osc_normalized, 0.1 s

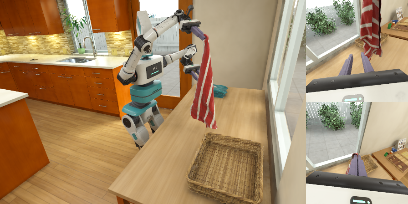R 586 -91 1414, 81 -35 -47, -39 -92 1, 2. L 515 70 1095, 77 -46 -44, -51 -86 0, 33. Base. Camera 1033 -1164 1558, -57 71 -42, 80 59 -8

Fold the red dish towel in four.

[0.019, -0.017, -0.008, -0.006, -0.024, -0.074, 1.00, -0.015, -0.057, 0.015, -0.010, 0.002, 0.042, 0.48, 0.000, 0.000, 0.000]
